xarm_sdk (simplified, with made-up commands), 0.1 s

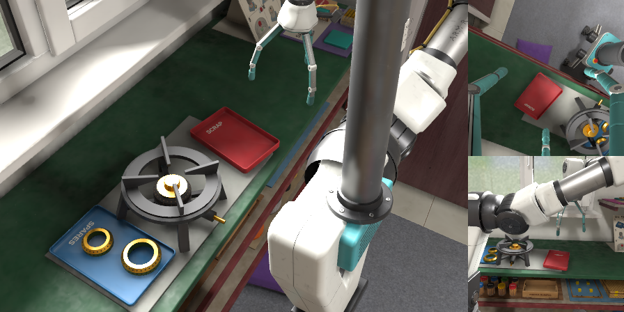R 330 -402 271, 0 0 -100, 0 100 0, 166, tips 0 -89 200, 77 45 200, -77 45 200. Base. Camera -58 434 966, 37 -58 -73, -83 -56 2
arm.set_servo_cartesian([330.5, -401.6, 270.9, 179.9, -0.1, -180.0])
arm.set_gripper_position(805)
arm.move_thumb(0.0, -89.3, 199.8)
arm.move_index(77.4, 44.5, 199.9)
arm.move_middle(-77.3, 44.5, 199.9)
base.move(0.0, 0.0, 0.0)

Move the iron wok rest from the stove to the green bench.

arm.set_servo_cartesian([346.9, -358.7, 260.2, 179.9, -0.2, -179.5])
arm.set_gripper_position(718)
arm.move_thumb(0.0, -78.3, 199.8)
arm.move_index(68.4, 39.5, 199.9)
arm.move_middle(-68.3, 39.5, 199.9)
